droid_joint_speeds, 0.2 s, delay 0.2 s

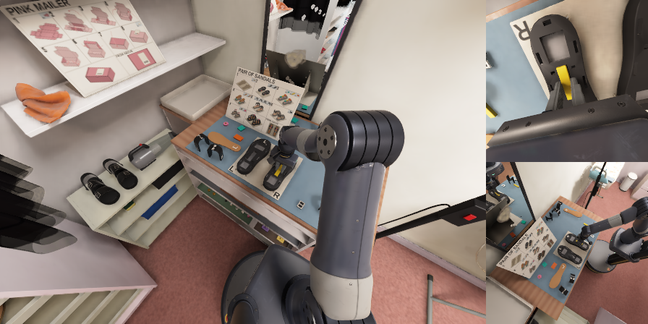R joints -37 48 79 0 53 37, 459 302 59, 0 -1 -100, 0 100 -1, 17. Torso joints 511. Base. Camera 1 197 707, 48 34 -81, 58 -82 0

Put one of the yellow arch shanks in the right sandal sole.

[0.00, 0.01, -0.02, 0.00, 0.03, 0.00, 0.74, 0.000, 0.000, 0.000, 0.00]
